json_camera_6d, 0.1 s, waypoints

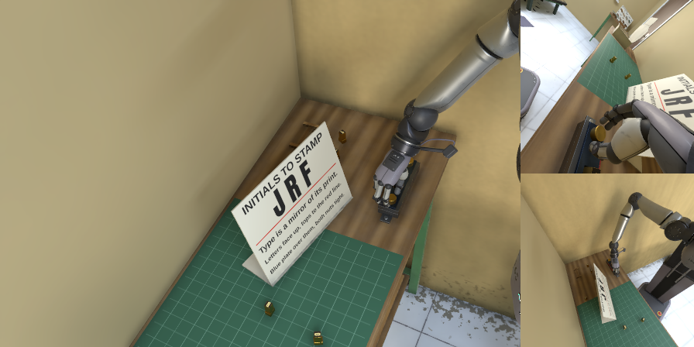R 296 51 1214, 14 66 74, -75 56 -36, 29, tips 12 18 104, 20 60 105, 5 60 105, -8 34 55. Base. Camera 1023, -13 -66 -74
{"arm": {"position": [0.296, 0.051, 1.214], "rotation": [0.649, 0.508, -0.567, -0.749, 0.559, -0.356], "gripper": 0.029, "thumb": [0.012, 0.018, 0.104], "index": [0.020, 0.060, 0.105], "middle": [0.005, 0.060, 0.105], "ring": [-0.008, 0.034, 0.055]}, "base": [0.000, 0.000, 0.000]}

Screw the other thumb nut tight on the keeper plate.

{"arm": {"position": [0.296, 0.052, 1.215], "rotation": [0.645, 0.509, -0.569, -0.752, 0.556, -0.355], "gripper": 0.027, "thumb": [0.012, 0.021, 0.104], "index": [0.020, 0.058, 0.105], "middle": [0.005, 0.058, 0.105], "ring": [-0.008, 0.034, 0.055]}, "base": [0.000, 0.000, 0.000]}
